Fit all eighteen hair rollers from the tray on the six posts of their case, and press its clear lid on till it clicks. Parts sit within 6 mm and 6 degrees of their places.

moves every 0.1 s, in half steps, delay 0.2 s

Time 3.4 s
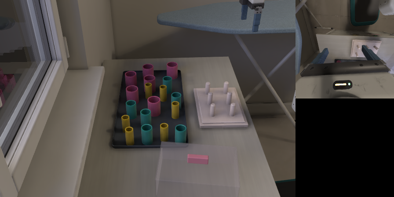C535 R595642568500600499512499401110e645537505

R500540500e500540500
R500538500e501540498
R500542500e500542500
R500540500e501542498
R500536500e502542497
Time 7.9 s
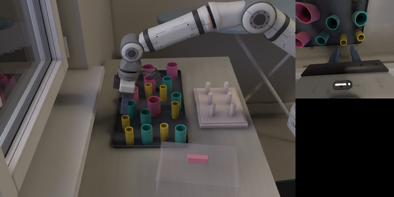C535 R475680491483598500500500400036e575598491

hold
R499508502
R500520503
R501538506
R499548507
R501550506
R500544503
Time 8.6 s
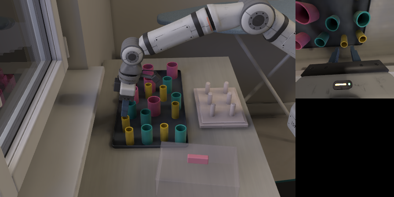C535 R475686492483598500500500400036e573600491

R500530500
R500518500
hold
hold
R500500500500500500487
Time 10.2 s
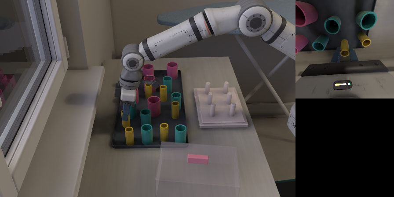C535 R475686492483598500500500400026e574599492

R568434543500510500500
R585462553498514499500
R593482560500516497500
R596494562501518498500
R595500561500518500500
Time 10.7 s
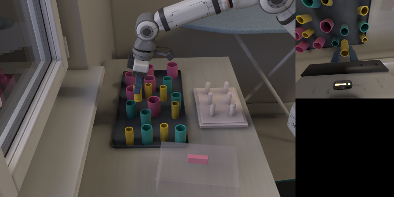C535 R489666501482598501493500400026e589582495

R595500561500518500500
R596500562501518498500
R596500562501518498500
R596498562501518498500
R595498561501516498500
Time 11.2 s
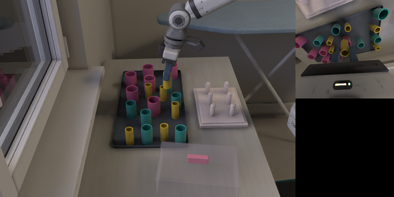C535 R518666520483598504475500403026e612567501

R596500559500516500500
R595500561498518499500
R585502553500516497500
R570506544501510498500
R547508531
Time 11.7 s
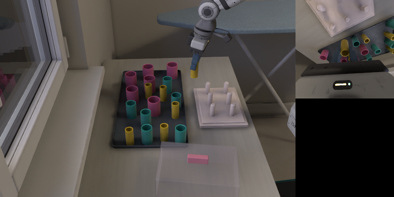C535 R544665536484598506460499409026e629561502

R526510518501502498500
R511510506
R502508501
hold
R500502500
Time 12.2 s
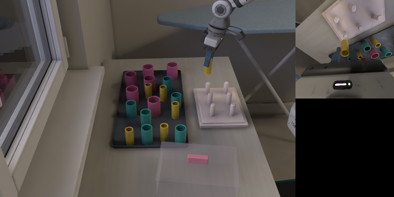C535 R553668542485599508457500410026e632560503

hold
R500500500
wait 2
R501512498
R502526494
R503534492
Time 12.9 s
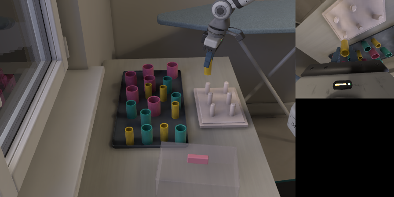C535 R553668542485599508457500410026e632560503

R505534494
R502530497
R501528498
R500534497
R500540500
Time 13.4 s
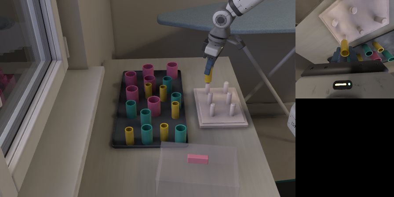C535 R554677541485599508456500410026e629561504

R500546500
R500546500
R500534500
R500520500499500502510
R501510498
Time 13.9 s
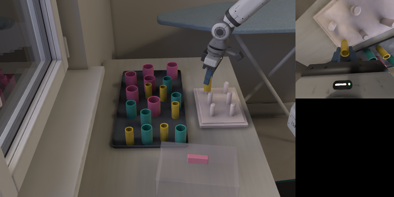C535 R554688541485599508456500410026e622564508

R500504500500500500500
hold
hold
hold
R500472500
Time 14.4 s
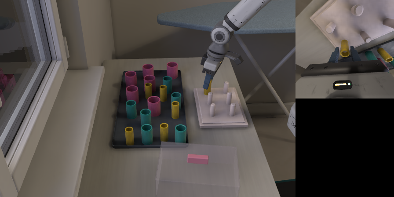C535 R554691541485599507457500410036e620565509

R497446498
R479436481500498500500
R454444462500494500500
R435464444500488500500
R423482433500484500500
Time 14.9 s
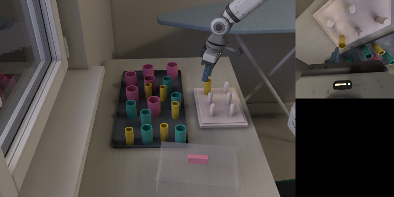C535 R551680538484598507458500409036e625563505

R417496428500482500500
R417500428500480500500
R418500429499482502500
R418500429499482502500
R417500428499480502500
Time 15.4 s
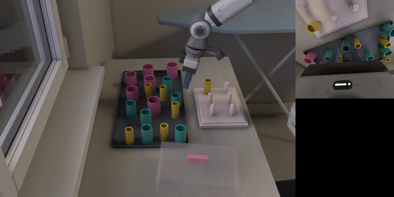C535 R529676519484599505473501404036e615566501

R417500428500480500500
R417500428500482500500
R417500428499482502500
R418500429499480502500
R419502432499480502500
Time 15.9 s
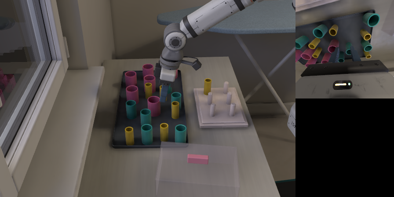C535 R504677498483599502492500400036e597576493

R417506431500482500500
R422512431500482500500
R434522441499488502500
R450530456499494502500
R471530475
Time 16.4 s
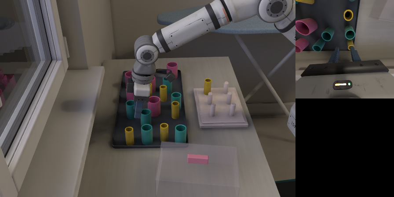C535 R483679479483599499508500400036e581591486

R487526490
R497516498
R500508500
hold
R500502500
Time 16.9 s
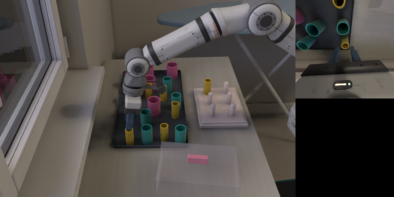C535 R479685476483599499509500400036e576596484

R500500500
hold
hold
hold
R500510500
R500520500
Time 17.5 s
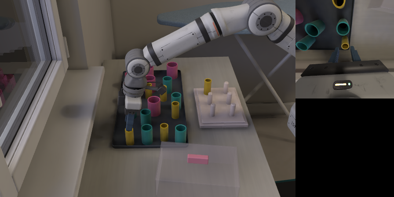C535 R479686476483599498509500400036e576596484

R500532500
R500536497
R500530497
R500520500
R500508500
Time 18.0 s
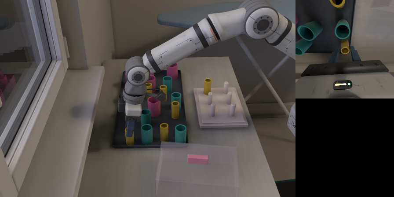C535 R479693475483599498509500400036e574599484

R500502500
R500500500500500500487
hold
R500498500
hold
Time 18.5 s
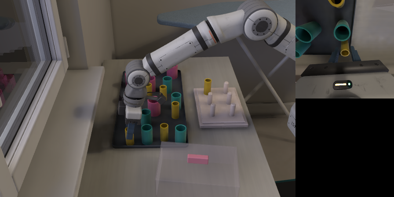C535 R479695476483599498509500400028e574600484

hold
R500500500500500500495
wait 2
R500484500
R500462500
R503432500
R508410503
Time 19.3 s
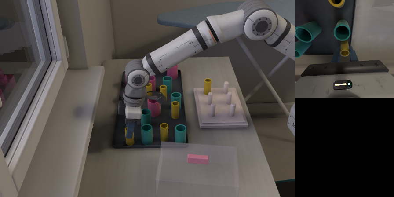C535 R479694475483599499509500400026e574599484

R525402514
R542410528500502500500
R565436540500508500500
R582462551500514500500
R590482557500516500500
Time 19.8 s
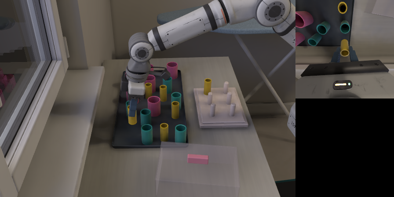C535 R484671478483598499508500400026e583588486

R591494558501516498500
R593500560500516497500
R594500558500514497500
R594498558500514500500
R593500557500516500500
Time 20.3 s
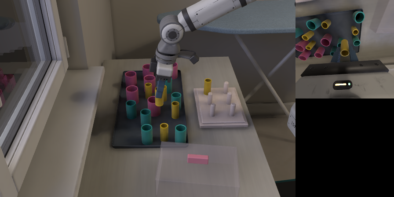C535 R507666494482598501494500400026e603572492

R591500558501516498500
R591500558501516498500
R591498558501516498500
R591500556501514498500
R580502550501512498500
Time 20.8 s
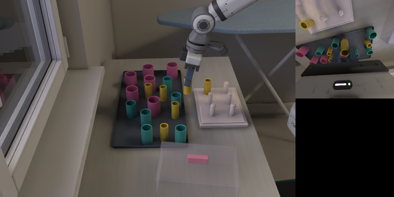C535 R533666510483598503480500402026e623562496

R566504542500508500500
R544508529500504500500
R525510517
R509510507
R502506501
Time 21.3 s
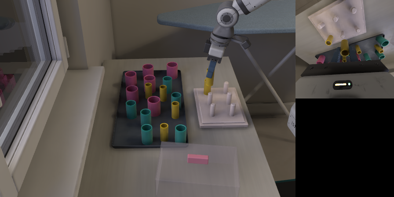C535 R553667522483598505470499404026e637559497

R500504500
hold
R500502500
hold
hold
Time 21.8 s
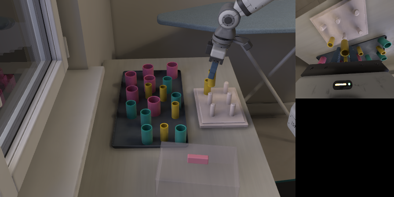C535 R554669523483598505470500404026e637559497

hold
R500512500
R500524500
R500530500
R500530500
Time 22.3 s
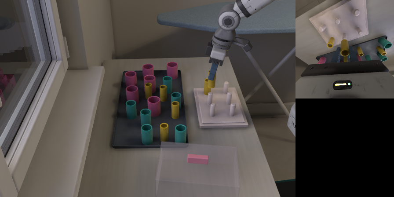C535 R554671523483598505470500404026e636559497

R500528500
R500528500
R500534500
R500542500
R500546500
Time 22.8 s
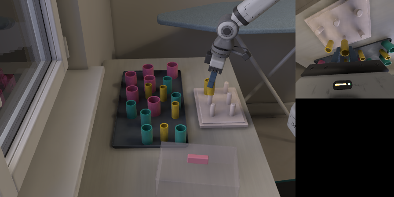C535 R554679523483598505470500404026e631560499

R500544500
R500532500
R500520500500500500510
R500508500
hold
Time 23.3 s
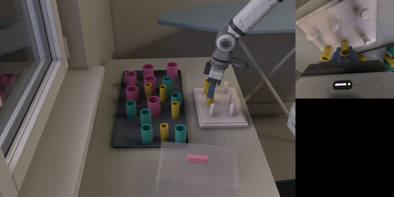C535 R554690523483598505470500404026e623563501

hold
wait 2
R500474500
R496448502
R478438508500504500500
R455446516500510500500
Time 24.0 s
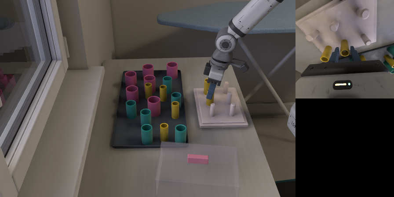C535 R554689523483598505470500404036e624562501

R437466522500522500500
R432484526500532500500
R431494527500536500500
R429498526500536500500
R429500526500536500500
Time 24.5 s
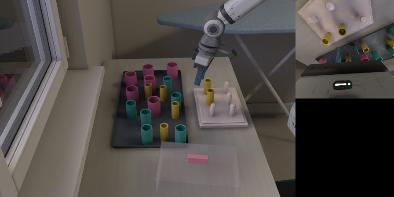C535 R541677527484598508456500410036e621563501

R431502527500536500500
R431500527500536500500
R431500527500536500500
R429500526500536503500
R431502527500536503500
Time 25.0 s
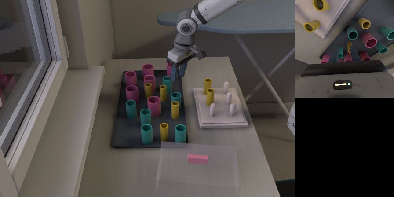C535 R522677535489599512428500431036e605571505

R432506526500534500500
R433512524500532500500
R437520522502522501500
R448528521502512501500
R467530513
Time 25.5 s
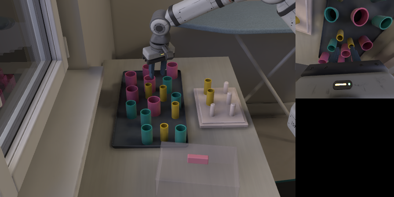C535 R503678541493599515409500458036e589584510

R486524505
R497512500
R500508500
R500506500
hold
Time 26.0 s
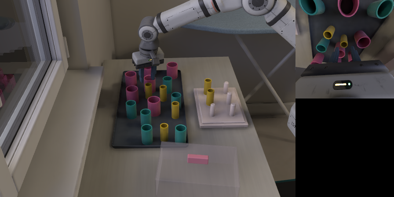C535 R495685544494598516407500463036e582592512

hold
hold
hold
R503508500
R504520498
R503532500
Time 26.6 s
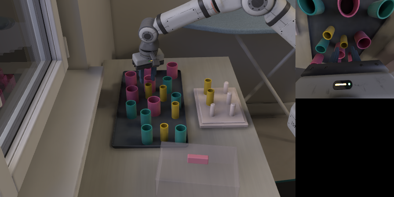C535 R495686544494598516407500463036e581593512

R501538498
R501532498
R501520498
R500508500
hold
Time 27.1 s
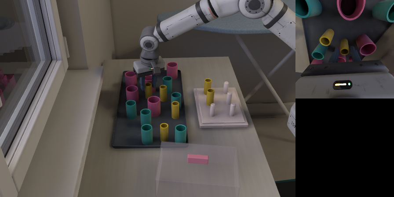C535 R495694544494598516407500463036e580595512

R500500500499500502487
hold
hold
hold
hold
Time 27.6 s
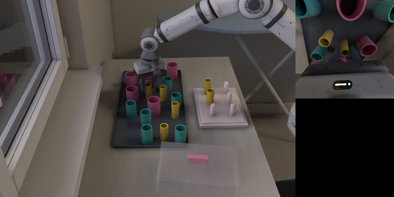C535 R495695544493598516407499463027e579595512

hold
R500498500500500500495
hold
hold
R502500501
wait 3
R500484500
R500466500
R501438498
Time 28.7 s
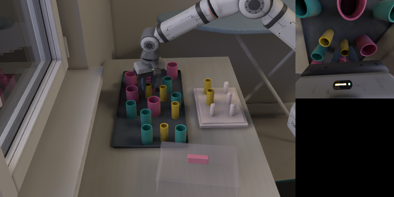C535 R495694544493598516407499463026e580595512

R504416498
R517406488
R534412476500498497500
R555432462500486497500
R571456451500472500500
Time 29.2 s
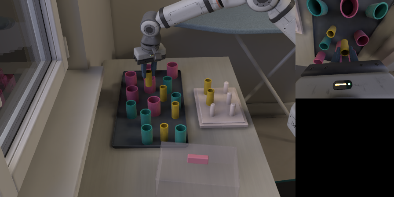C535 R497677543493598516407499463026e586588510

R580478446500466500500
R584492444500466500500
R585498442498466499500
R585498439498466499500
R584500441501466498500
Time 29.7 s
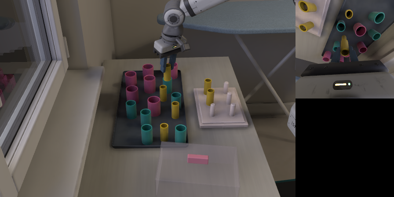C535 R516666530489598514419500442026e605571503

R584500444501466498500
R585500442498468499500
R583500443498468499500
R572502450500474500500
R558504461500482500500
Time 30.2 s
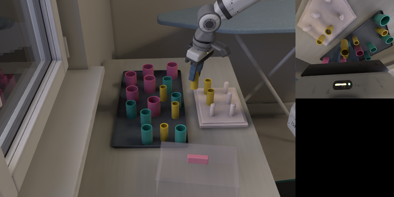C535 R540666514486598510441500419026e627561496

R538508474
R521510486
R508510493
R501506498
R500504500
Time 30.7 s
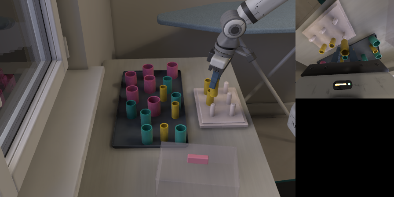C535 R553668505484598508453500411026e639558493

R499504502
hold
R500500500
hold
hold
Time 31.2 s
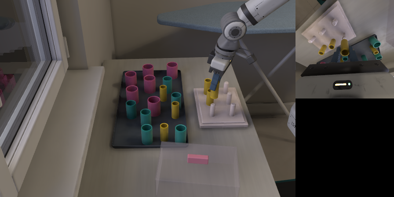C535 R553669505484598508453500412026e638558493

hold
R500512500
R502524501
R500530503
R499528502
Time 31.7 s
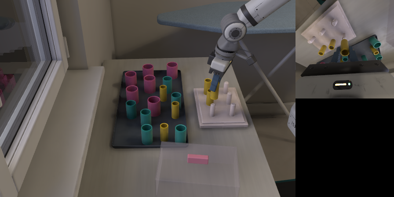C535 R554671505484598508453500412026e638558493

R500526500
R501526498
R500534500
R500542500
R500546500
